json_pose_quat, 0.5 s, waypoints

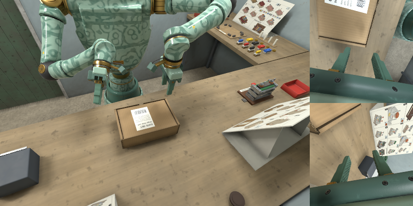R 499 -79 159, 78 -20 -60, 62 9 78, 50. L 469 203 177, -6 -2 -100, -99 -15 6, 50. Base. Camera 944 46 624, -65 15 -74, 17 98 6
{"right": {"position": [0.499, -0.079, 0.159], "rotation": [0.384, 0.634, 0.630, 0.231], "gripper": 0.050}, "left": {"position": [0.469, 0.203, 0.177], "rotation": [0.026, 0.758, -0.651, -0.016], "gripper": 0.050}, "base": [0.000, 0.000, 0.000]}

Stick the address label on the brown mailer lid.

{"left": {"position": [0.460, 0.233, 0.185], "rotation": [0.034, 0.758, -0.651, -0.027]}}
